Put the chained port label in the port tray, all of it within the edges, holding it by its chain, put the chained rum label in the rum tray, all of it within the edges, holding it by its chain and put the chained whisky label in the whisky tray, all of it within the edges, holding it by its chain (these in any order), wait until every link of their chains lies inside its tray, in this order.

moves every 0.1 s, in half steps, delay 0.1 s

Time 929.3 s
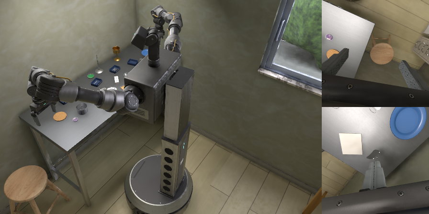C543 R496805770500600500473500596000e527726719 L345776519500600500455500411110e385685476

R397494448
R399496447498502500500
R397496448499504502500e444482499
R400496449e439476496
R400494449500504500500e433480493
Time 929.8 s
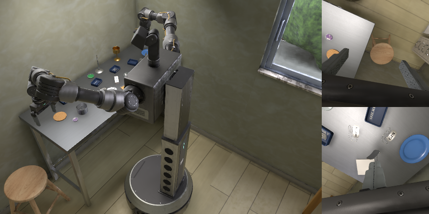C543 R466804755500600500477500597000e512722719 L345776519500600500455500411110e385685476

R400494449e426488491
R400496449e421492488
R400496449499502502500e420490484
R400496449499504502500e415482477
R405496452500504500500
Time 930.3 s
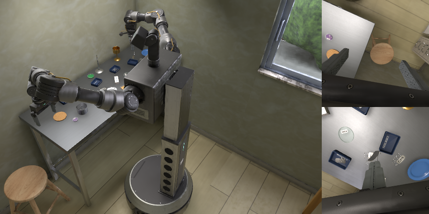C543 R442803743500600500479500598000e495720716 L345776519500600500455500411110e385685476

R411494455
R425496462500502500500
R442498470
R461498480
R477498489500500502500
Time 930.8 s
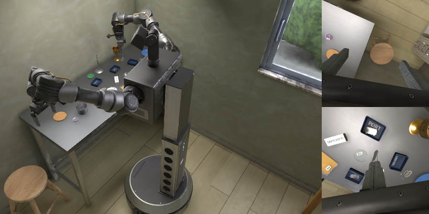C543 R420802731500600500481500598000e474718708 L344776519500600500455500411110e385685476

R491500496
hold
R502500500
hold
hold
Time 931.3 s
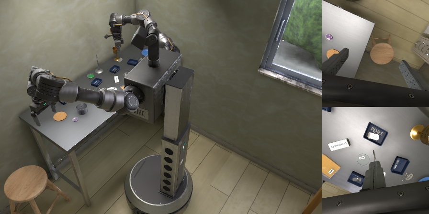C543 R418802730500600500481500598000e473718708 L345776519500600500455500411110e385685476

hold
hold
hold
hold
hold
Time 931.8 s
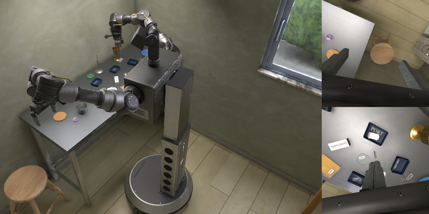C543 R418802730500600500481500598000e473718708 L345776519500600500455500411110e385685476

R502498501 B500500506
B500500516
B500500529
R495498495 L501502494 B500500541
B500500551
